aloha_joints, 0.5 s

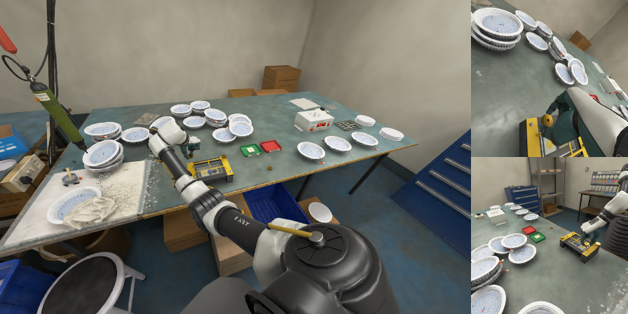R joints 53 2 61 -29 -88 54, 651 -340 132, 0 0 -100, 50 -86 0, 12, tips 15 28 124, 15 64 125, 7 45 63, -10 43 56, -22 41 51. Torso joints 296. Base. Head -45 38. Camera 91 -63 643, 51 -56 -66, -70 -71 5
[0.923, 0.042, 1.059, -0.510, -1.533, 0.937, 0.12, 0.015, 0.028, 0.124, 0.015, 0.064, 0.125, 0.007, 0.045, 0.063, -0.010, 0.043, 0.056, -0.022, 0.041, 0.051, 0.296, 0.000, 0.000, 0.000, -0.784, 0.662]

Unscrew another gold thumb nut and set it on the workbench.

[0.782, 0.270, 1.377, -0.194, -1.589, 0.648, 0.00, 0.015, 0.034, 0.122, 0.016, 0.058, 0.123, 0.007, 0.044, 0.063, -0.010, 0.043, 0.056, -0.021, 0.041, 0.052, 0.296, 0.000, 0.000, 0.000, -0.784, 0.661]
